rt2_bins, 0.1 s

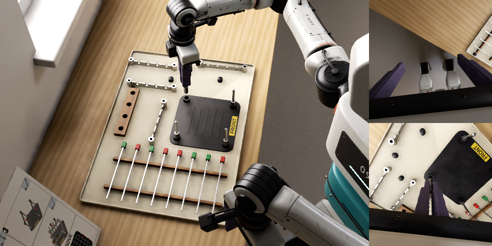R 294 -568 99, 0 0 -100, 13 99 0, 6. L 441 24 263, 0 0 -100, 0 -100 0, 128. Camera 704 362 1260, -24 -55 -80, -90 44 -4

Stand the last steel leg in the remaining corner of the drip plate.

0 128 128 126 128 128 128 255 128 128 128 128 128 128 0
